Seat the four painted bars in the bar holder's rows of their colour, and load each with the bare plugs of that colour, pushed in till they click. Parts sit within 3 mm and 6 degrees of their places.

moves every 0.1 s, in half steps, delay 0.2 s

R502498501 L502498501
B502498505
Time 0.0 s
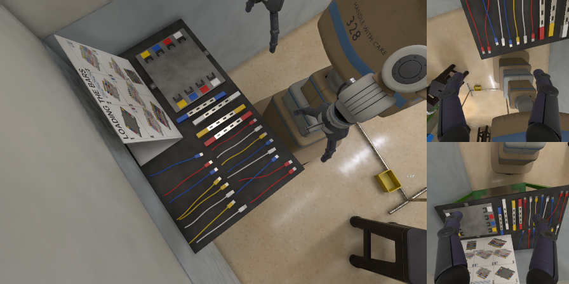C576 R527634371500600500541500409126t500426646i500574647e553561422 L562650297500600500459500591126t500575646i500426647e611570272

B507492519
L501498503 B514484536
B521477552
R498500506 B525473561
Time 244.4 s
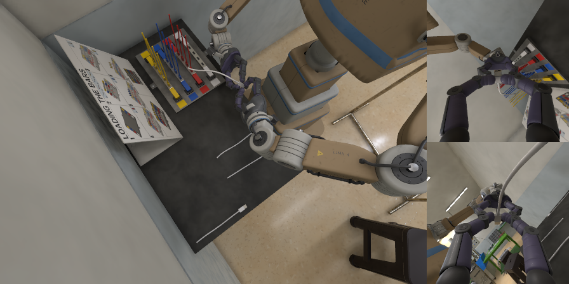C576 R514659343521463410454578457011t500486647i500513648e534660445 L517659340484541590454578457008t500513630i500488631e585607267

Rt500528484i500464476
hold
hold
Lt500496498i500506496
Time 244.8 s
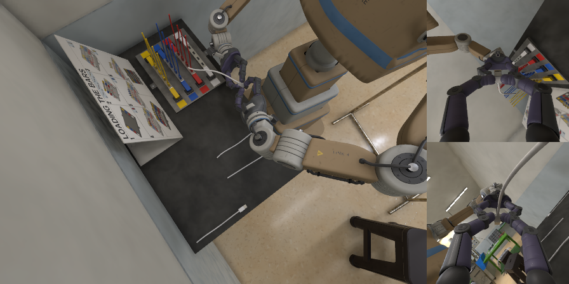C576 R514659342521463410454578457007t500488646i500511646e534660444 L517659340484541590454578457008t500513630i500488631e584607267

Rt500526486 Lt500499499i500502499
Lt500501500i500499500
Lt500504500i500496500
Lt500506500i500494500
Lt500504500
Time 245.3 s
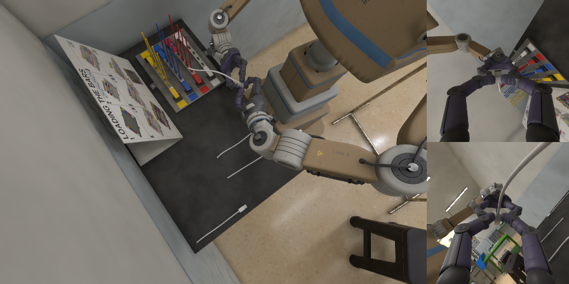C576 R514659342521463410454578457007t500488646i500511646e534660445 L517659340484541590454578457008t500513630i500488631e584607267

hold
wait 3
R501496503 L502496501
R499500511 L503494495
R497506523 L506492485
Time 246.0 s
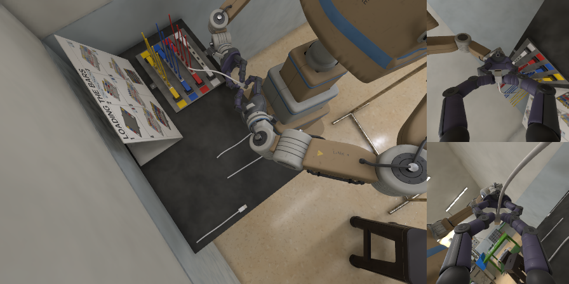C576 R514659342521463410454578457007t500488646i500511646e534660445 L517659340484541590454578457019t500518630i500483631e585607267

R490512540506506505500 L507490465496496500500
R487516552515514510500 L509494444490488497500
R483518554524522515500 L509508421479476493500
R480520551530526520500 L510524406472466490500
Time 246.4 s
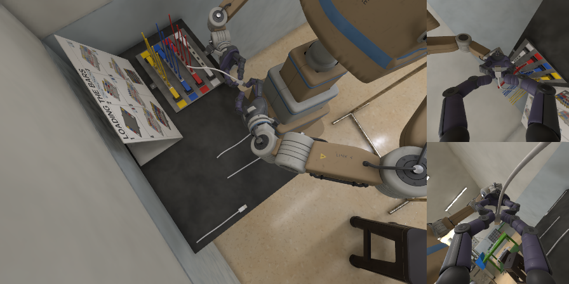C576 R513661347520464409452578459007t500488646i500511646e535661448 L518658336483542589455577455019t500518630i500483631e586606265

R478520552535532523500 L509532396467460490500
R475520552536534526500e550508569 L510536395465458489500e546474477
R475520552536534526500 L508536398464458488500e533474484
R474522554537536524500 L506536397464458488500e528478490
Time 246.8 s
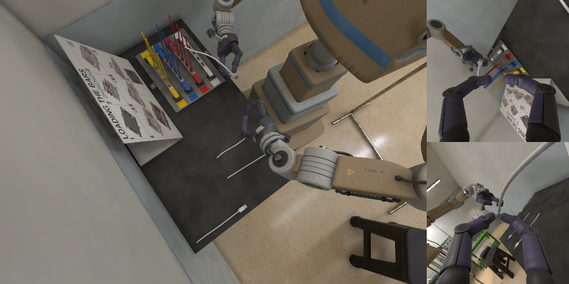C576 R507667358503490401435575491006t500488646i500511646e548665466 L519664313465560572475568431019t500518630i500483631e600600257

R477522553537536524500 L507536400465458489500
R478522552537534524500 L507536400465458489500
R475522552538536527500 L506536397464458488500
R476522551538536527500 L504536396464458488500
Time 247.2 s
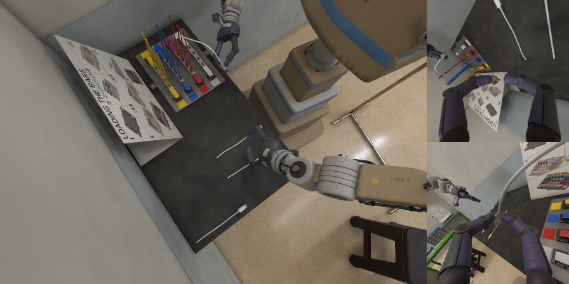C576 R501673370478516404425560527006t500488646i500511646e558664476 L520673291454578542504549413019t500518630i500483631e605597255

R476522551537536524500 L503536398463456490500
R477522549537534524500 L504538401463458490500
R478524547537534524500 L503542403465458489500e459506515
R477526544535534523500 L502548409467462490500
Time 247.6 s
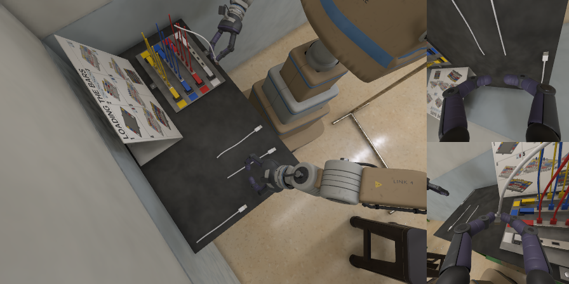C576 R495678381451534420427534559006t500488646i500511646e571664476 L521681268453588506535525409019t500518630i500483631e603597256

R473536538532530521500 L502560427472468492500
R475544527527526518500 L500568453480478494500
R476554512519518512500 L500570475488488496500
R479554498510510507500 L499560493494494499500
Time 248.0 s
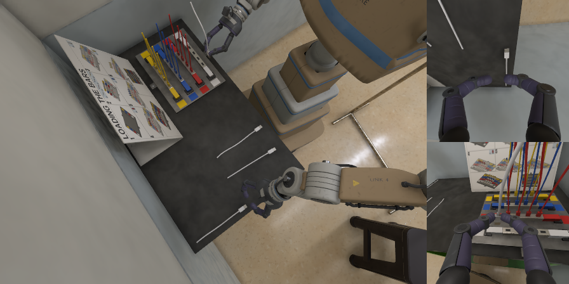C576 R490684389432541439437510577006t500488646i500511646e582667468 L522691251460589480555506417019t500518630i500483631e597600258

R484540492 L501542503
R491526495 L500524504
hold
hold
